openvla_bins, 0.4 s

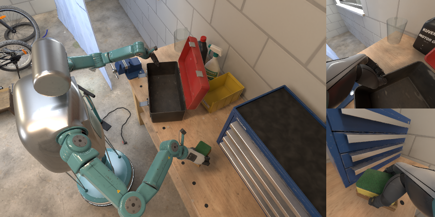R 189 229 1070, 38 8 92, 77 53 -36, 57, tips 15 8 124, 21 79 125, 4 80 125. L -35 -298 1441, 53 63 57, 9 63 -78, 0, tips 15 -40 124, 21 -53 125, 4 -56 125. Camera 2027, 0 -55 -84

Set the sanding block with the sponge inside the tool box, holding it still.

101 63 144 128 101 88 112 128 128 128 128 128 128 128 128 128 128 128 128 128 128 128 0 128 128 128 128 128 128 128 128 128
